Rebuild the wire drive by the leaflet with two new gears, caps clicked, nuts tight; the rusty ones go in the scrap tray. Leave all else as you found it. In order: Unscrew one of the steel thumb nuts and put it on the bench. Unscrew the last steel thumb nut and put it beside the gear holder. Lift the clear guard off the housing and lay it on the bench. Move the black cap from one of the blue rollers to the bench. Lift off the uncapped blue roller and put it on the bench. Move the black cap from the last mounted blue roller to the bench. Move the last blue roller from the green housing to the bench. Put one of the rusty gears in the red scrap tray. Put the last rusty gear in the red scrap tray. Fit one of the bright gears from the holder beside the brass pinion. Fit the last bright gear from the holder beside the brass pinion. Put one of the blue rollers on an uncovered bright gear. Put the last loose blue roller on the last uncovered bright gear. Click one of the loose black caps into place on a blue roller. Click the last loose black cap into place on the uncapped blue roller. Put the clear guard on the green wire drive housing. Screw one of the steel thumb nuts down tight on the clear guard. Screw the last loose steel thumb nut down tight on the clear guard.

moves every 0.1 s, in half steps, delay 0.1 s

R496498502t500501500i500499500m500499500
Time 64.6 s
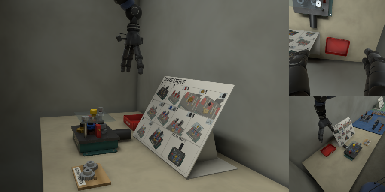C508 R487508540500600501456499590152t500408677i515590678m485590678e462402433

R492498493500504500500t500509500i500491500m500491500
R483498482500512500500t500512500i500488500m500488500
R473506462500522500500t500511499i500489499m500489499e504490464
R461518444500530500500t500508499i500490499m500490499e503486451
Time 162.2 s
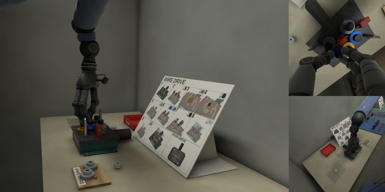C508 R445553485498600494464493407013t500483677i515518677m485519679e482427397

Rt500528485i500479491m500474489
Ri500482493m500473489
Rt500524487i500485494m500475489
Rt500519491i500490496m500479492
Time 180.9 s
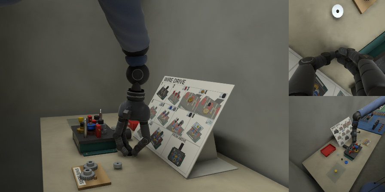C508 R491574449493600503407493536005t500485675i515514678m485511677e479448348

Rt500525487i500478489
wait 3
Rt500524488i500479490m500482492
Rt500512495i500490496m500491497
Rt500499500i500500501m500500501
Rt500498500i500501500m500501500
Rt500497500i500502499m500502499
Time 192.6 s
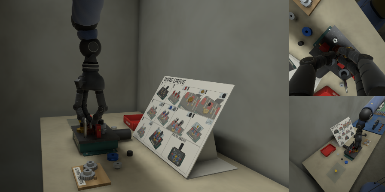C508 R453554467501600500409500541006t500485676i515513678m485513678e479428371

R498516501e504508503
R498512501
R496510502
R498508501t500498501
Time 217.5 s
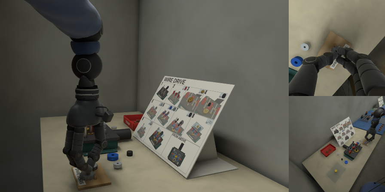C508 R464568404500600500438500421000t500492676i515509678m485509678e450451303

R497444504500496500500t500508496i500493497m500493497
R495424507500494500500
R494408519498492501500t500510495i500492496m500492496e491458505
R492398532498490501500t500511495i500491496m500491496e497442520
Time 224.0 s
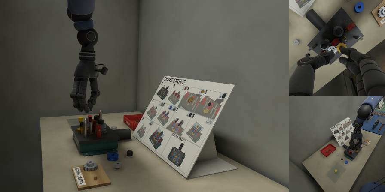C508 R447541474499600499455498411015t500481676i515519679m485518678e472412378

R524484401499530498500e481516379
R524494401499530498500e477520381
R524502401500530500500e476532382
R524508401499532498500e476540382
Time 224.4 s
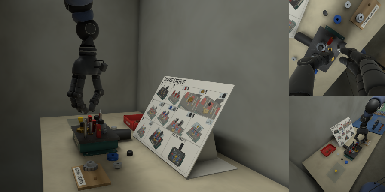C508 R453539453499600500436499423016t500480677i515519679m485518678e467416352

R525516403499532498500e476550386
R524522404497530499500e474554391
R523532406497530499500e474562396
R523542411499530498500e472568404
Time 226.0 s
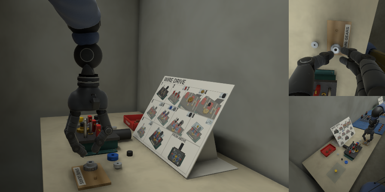C508 R462562417500600500408500460015t500481677i515518679m485518678e458442316

R504516498m500495500
R504524498t500504498i500496498m500496498e503512496
R500524500t500501500i500499500m500498500
R498518501m500499500
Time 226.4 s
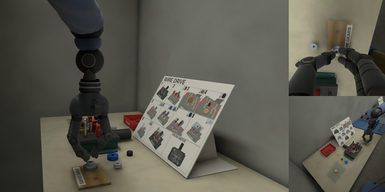C508 R463566417500600500408500460004t500486676i515512678m485513678e460444317

R496514502
hold
hold
Rt500504500i500495500m500496500
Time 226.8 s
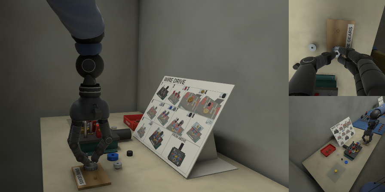C508 R463568417500600500408500460005t500486677i515513679m485513678e460445317

Rt500505500i500494500m500495500
Rt500505500i500494499m500495500
Rt500502499i500497499m500498499
Rt500506497i500494497m500495498
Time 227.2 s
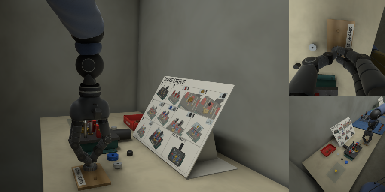C508 R463568417500600500408500460000t500490676i515509679m485509678e460445317

Rt500510495i500490496m500491496
Rt500513494i500488495m500489495
R498496501
R498486501500502500500
R497468506500504500500
R492446520500512500500
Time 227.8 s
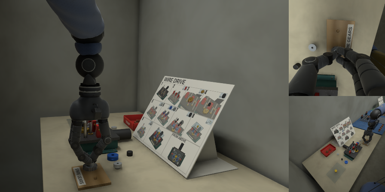C508 R463567417500600500408500461000t500490676i515508679m485508678e460444317

R488430538500520500500e500456525
R485418553498526501500e505438543
R484412563498530501500e507434551
R483410570500532500500e505438552
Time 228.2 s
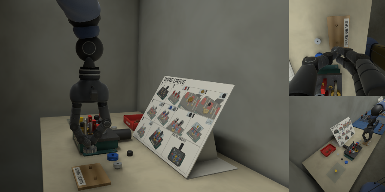C508 R461552426500600500403500475000t500490676i515508679m485508678e461431326

R484412572501532502500e501440554
R481416576499532503500e503440557
R479418579499532503500e502440564
R478426586501532502500e503444569
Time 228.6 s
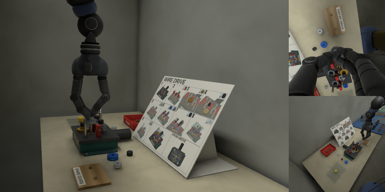C508 R458534441499600500400499498000t500490676i515508678m485508678e461417340

R478438591501532502500e505452574
R477468589501530502500e514470577
R479498584501528502500e523488578
R483542561501526502500e534516564
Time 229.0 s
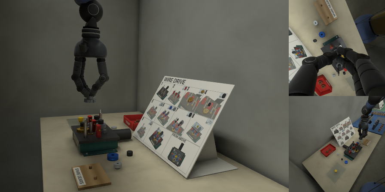C508 R454524459498600500402498521000t500490676i515508678m485508678e464408358

R488572541503528501500e539538552
R492576520503524501500
R495558507502518499500
R496536500
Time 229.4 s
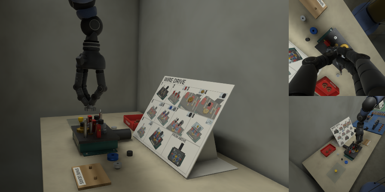C508 R452538467497600500408497539000t500490676i515508678m485508678e471414367

R496518500502504499500
R498506501
hold
hold
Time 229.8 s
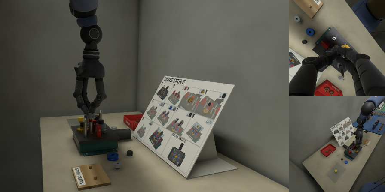C508 R452542467498600501409497541000t500490676i515508678m485508678e472417368

hold
R496508500
R496518500
R498518501
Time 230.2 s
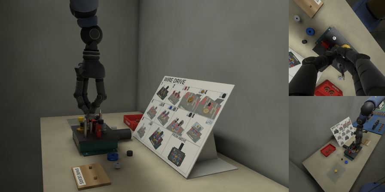C508 R452544467498600501409497541000t500490676i515508678m485508678e473418368

R498512501
R498510501
R496508502e504506498
R496504502e501504497
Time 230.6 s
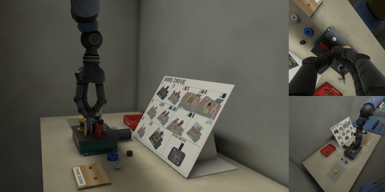C508 R452547467498600501409497541000t500490676i515508678m485508678e474419369

Re500504496
hold
hold
R496508500t500512494i500490495m500491496
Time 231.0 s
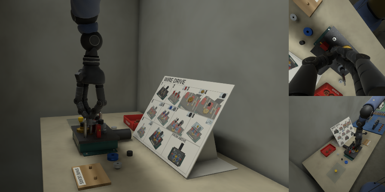C508 R452548467498600501409498541000t500490676i515508678m485508678e474419369

R496518500t500511495i500491495m500492496
R498520501t500509496i500492496m500493497
R500516500t500508496i500493496m500494497
R500514500t500508497i500493497
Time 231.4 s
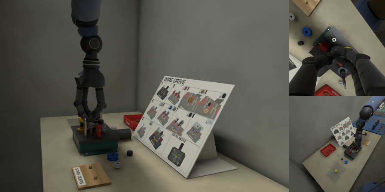C508 R452551467498600501409498541000t500490676i515508678m485508678e476422370

R500514500t500507497i500494497m500495498
R500514500
R498520501
R496524502t500505498i500493497e508514502
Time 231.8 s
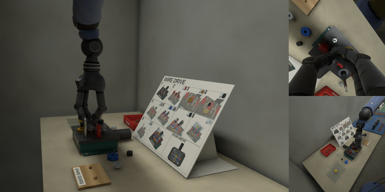C508 R453553467498600501409498541000t500491675i515510679m485509678e477424370

R496526500
R494522501m500495498
Ri500491497
Ri500492497m500496498
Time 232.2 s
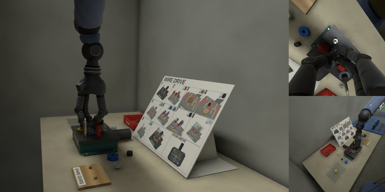C508 R453557467497600501409497541000t500489676i515511679m485508678e477425371

hold
hold
R494498501t500506498i500494498m500498499
R492494502t500502499i500498499m500499499
R492484502t500499500i500501500m500501500
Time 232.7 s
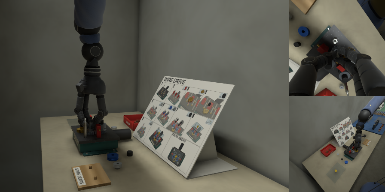C508 R453556467498600501409497542000t500488676i515511679m485508678e477425371

R494472501t500498500i500503500m500503500
R494458501t500498499i500505500m500505500
R497450499t500502499i500501500m500501500
R510444488t500496500i500505500m500506501e479474466
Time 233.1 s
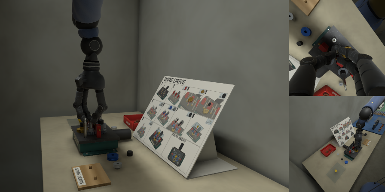C508 R452549467498600501409498541005t500485676i515514679m485511677e475421369

R524444476t500491500i500509499m500511500e476476450
R542460455e476494429
R558484438499500498500m500507500e480516420
R563512430e488532422
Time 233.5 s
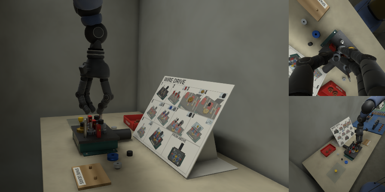C508 R461541458498600502409497541022t500477676i515522678m485521678e470419355

R560532434498502496500e495540435
R555552441e501548447
R547564448e505552459
R536574461e511552474
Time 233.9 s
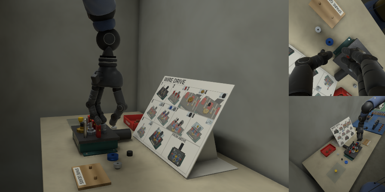C508 R473552445499600501409498542023t500477676i515523678m485522678e469428343

R522574473498500496500
R509560486
R503542496
R500520500
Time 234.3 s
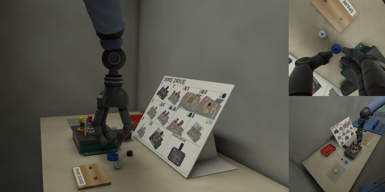C508 R477565441499600500409499542023t500477676i515523678m485522678e472436342

R497504499
hold
hold
R496508502
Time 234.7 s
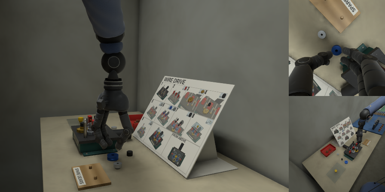C508 R476566441500600500409500542023t500477676i515523678m485522678e472436342

R496518502e509530495
R496522502e511540492
R497520499e509538491
R497516499e506528494
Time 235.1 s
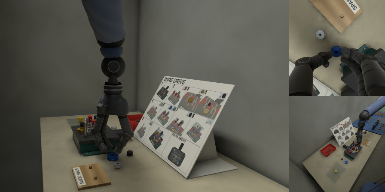C508 R476570441500600500409500542023t500477676i515523678m485522678e474442342

R496512502
hold
hold
Rt500503500i500496500m500496500
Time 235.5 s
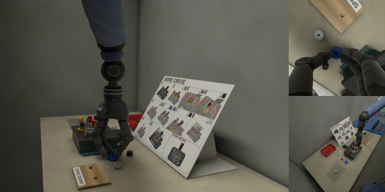C508 R476572441500600500409500542024t500476676i515523678m485522678e475443342

Rt500504500
Ri500495500m500495500
Rt500504500i500495500m500495500
Rt500504500i500495500m500495500
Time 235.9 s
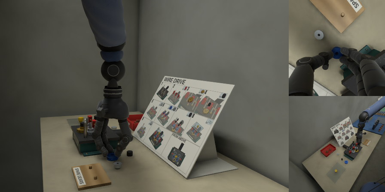C508 R476572441500600500409500542016t500479676i515518678m485518678e475443342

Rt500504500i500499500
Rt500504500m500499499
Rt500503499i500495498m500495498
Rt500508496i500491496m500491496
Rt500512494i500487495m500487495
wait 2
R498488501500502500500
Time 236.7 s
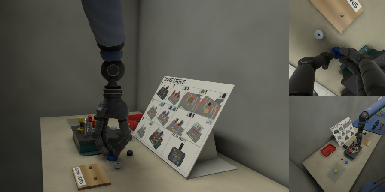C508 R476572441500600500409500542012t500483676i515517678m485517678e475443342

R498472501
R495448503
R491430505
R485412515e482456496
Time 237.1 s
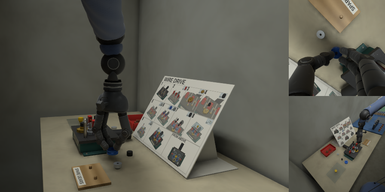C508 R476563441500600501410500543012t500482676i515516678m485516678e473440340

R476404524e482446509
R467406536e486444521
R460410544e489446531
R452420550498502501500e494448540
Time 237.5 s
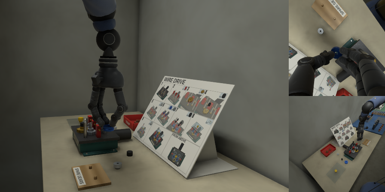C508 R470544448500600501410500543012t500482676i515516678m485516678e469427344

R445430559e497450549
R437450565e503458562
R435470569e508468570
R442506560e518490568
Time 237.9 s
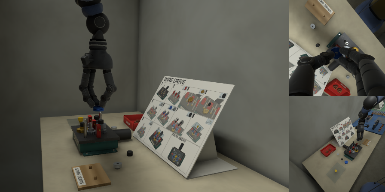C508 R458533461501600500410501544012t500482676i515516678m485516678e470417358

R455536547e524512558
R473546526e524526537
R488542511e519528515
R495528503
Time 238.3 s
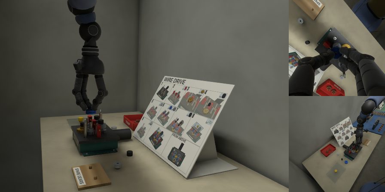C508 R452540467500600499410500544012t500482676i515516678m485516678e473418368

R496514500
R496502502502502499500
hold
hold
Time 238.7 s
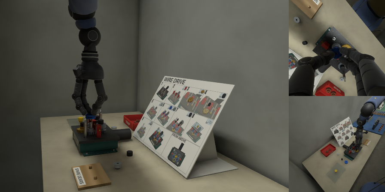C508 R452544468500600500410500544012t500482676i515516678m485516678e475421369

hold
R497508499
R497516499
R496518500
R496512502
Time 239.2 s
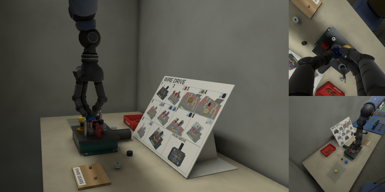C508 R452546467500600500410500545012t500482676i515516678m485516678e476423370

R496510502
R498508501
R497504499
hold
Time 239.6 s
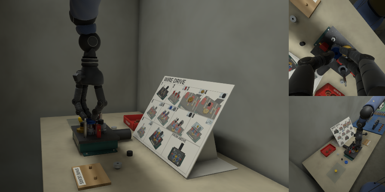C508 R452549467500600500410500545012t500482676i515516678m485516678e477424370

hold
hold
R496508502
R496518502
R498522501
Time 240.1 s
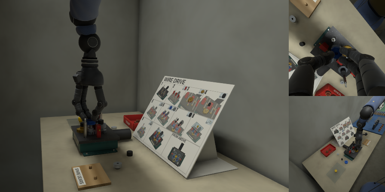C508 R452550467500600500410500545012t500482676i515516678m485516678e478426371

R498516501e504510500
hold
hold
hold
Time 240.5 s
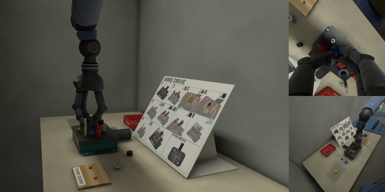C508 R452553467500600500410500545012t500482676i515516678m485516678e478426372

R498500501t500513495i500489496
Rt500509497i500492497m500492497
Rt500502499i500499499m500499499
Rt500497501i500503500m500504500
Rt500496501i500504500
Ri500504500m500504500
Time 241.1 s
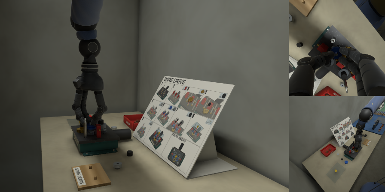C508 R452554467500600500410500545013t500482676i515517678m485517678e478426372

R496496502t500495501i500502500m500502500
R496484502
R496470502500498500500t500494501i500502500m500502500
R490460512500492500500t500497500
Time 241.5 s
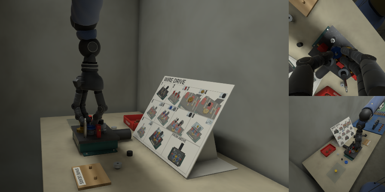C508 R452552467500600500410500544021t500477677i515520678m485520678e477425371

R484458529500484500500t500499500m500502500
R474464554498474501500t500501500e496470552
R466470572498468501500e497468576
R461480584500466500500e498476590
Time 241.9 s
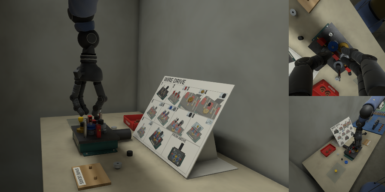C508 R448544475500600500405500531024t500475677i515522678m485522678e476418382

R460490587500466500500e500486593
R459500585500466500500e501496595
R459508585502466499500e501502595
R459520585503464501500e500510598
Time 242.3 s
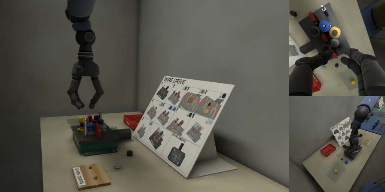C508 R441543493500600499400500507024t500476677i515522678m485522678e476415403

R459530581501464502500e501516595
R464544573500466500500e503528591
R468558564502466499500e504538584
R475568547503466501500e507544569
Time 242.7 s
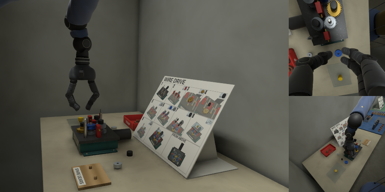C508 R433551510500600499402500481024t500476677i515522678m485522678e475420425

R485568531503470501500
R491556516502478499500
R494540506502484499500
R496518502
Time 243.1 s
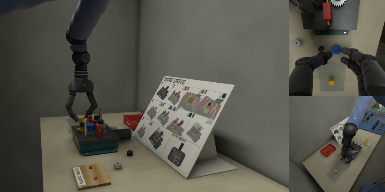C508 R431564516500600499408499462024t500476677i515522678m485522678e477427434

hold
hold
hold
R498508501
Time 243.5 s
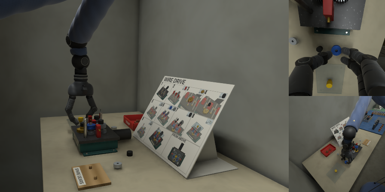C508 R431566516500600500408500460024t500476677i515522678m485522678e477428434

R497518499
R497522499
R498518501
R498516501
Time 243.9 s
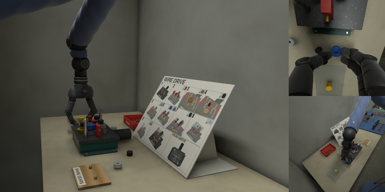C508 R431570516500600500408500460024t500476677i515522678m485522678e478431435

R498512501
hold
R496500502
Rt500505500i500496500m500496500
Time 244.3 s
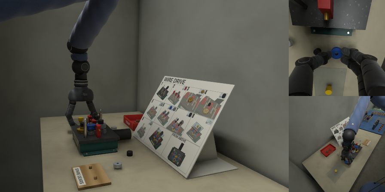C508 R431572516500600500408500460024t500476677i515522678m485522678e479433435

Rm500495500
Rt500506500i500495500
Rt500506500i500495500m500495500
R497500499t500503498i500498499m500498499
